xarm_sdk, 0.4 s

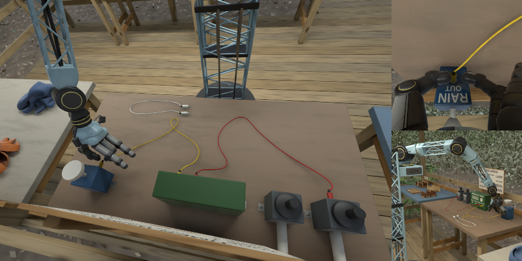R 773 -457 61, 42 3 -91, 2 100 5, 21, tips 0 -24 158, 30 123 159, 0 21 161, -30 122 160. Camera 967 37 698, -48 -17 -86, -13 98 -13
arm.set_servo_cartesian([772.6, -457.5, 61.4, 177.1, 25.0, 177.5])
arm.set_gripper_position(117)
arm.move_thumb(0.0, -23.6, 158.2)
arm.move_index(30.3, 122.8, 158.8)
arm.move_middle(0.0, 20.7, 160.8)
arm.move_ring(-30.3, 121.8, 159.5)

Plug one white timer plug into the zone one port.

arm.set_servo_cartesian([721.4, -420.3, 93.6, 176.6, 24.9, 192.0])
arm.set_gripper_position(111)
arm.move_thumb(0.0, -22.4, 158.1)
arm.move_index(30.3, 125.1, 156.5)
arm.move_middle(0.0, 20.6, 159.8)
arm.move_ring(-30.3, 124.0, 157.4)
